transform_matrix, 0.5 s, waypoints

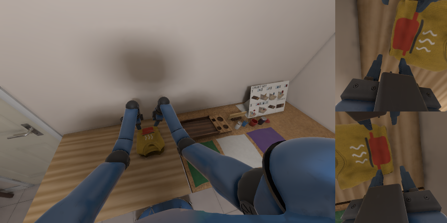R 669 -67 124, 10 31 -94, 99 -2 10, 46. L 669 60 124, 10 0 -100, -100 1 -10, 46. Base. Camera 109 -21 819, 67 -18 -72, -26 -97 0
right matrix: -0.017 0.995 0.102 0.669 0.950 -0.016 0.311 -0.067 0.311 0.102 -0.945 0.124; gripper: 0.046
left matrix: -0.013 -0.995 0.096 0.669 -1.000 0.013 -0.001 0.060 0.000 -0.096 -0.995 0.124; gripper: 0.046
base: 0.000 0.000 0.000

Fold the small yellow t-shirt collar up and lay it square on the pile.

right matrix: -0.009 0.945 0.328 0.547 0.996 -0.020 0.084 -0.157 0.086 0.327 -0.941 0.188
left matrix: -0.014 -0.946 0.325 0.551 -1.000 0.015 0.002 0.154 -0.007 -0.325 -0.946 0.189
